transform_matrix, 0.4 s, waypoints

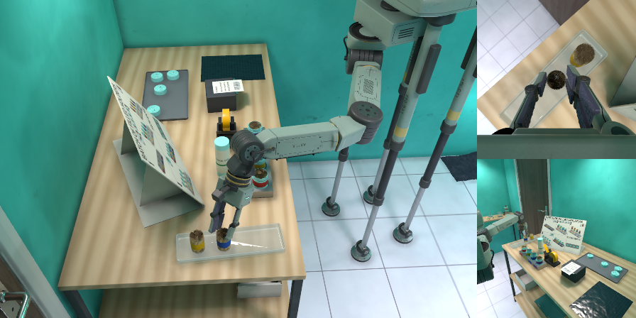R 876 382 85, 38 22 -90, 50 -86 -1, 35. Base. Camera 1075 1052 1031, -25 -67 -70, -93 36 -2
matrix: 0.779 0.503 0.375 0.876 0.450 -0.865 0.224 0.382 0.437 -0.005 -0.899 0.085; gripper: 0.035
base: 0.000 0.000 0.000

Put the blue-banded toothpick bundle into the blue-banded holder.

matrix: 0.780 0.499 0.377 0.863 0.447 -0.867 0.222 0.359 0.437 -0.005 -0.899 0.137; gripper: 0.027
